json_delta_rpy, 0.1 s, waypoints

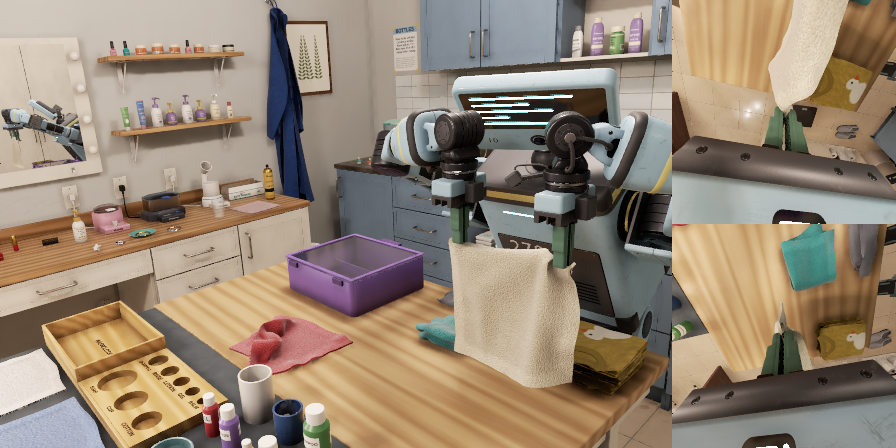R 477 14 295, -1 0 -100, -100 0 1, 3. L 474 222 294, 1 1 -100, -100 0 -1, 5. Base. Camera 1286 631 619, -60 -75 -27, -76 64 -7

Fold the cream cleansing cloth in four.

{"right": {"position": {"x": 0.0, "y": -0.1, "z": 0.0}, "rotation": {"roll": 0.1, "pitch": 0.1, "yaw": 0.1}}, "left": {"position": {"x": 0.7, "y": -0.4, "z": 0.6}, "rotation": {"roll": -0.3, "pitch": 0.3, "yaw": 0.4}, "grip": 0.04}, "base": {"forward": -0.4, "left": -0.5, "turn_left": 0.0}}
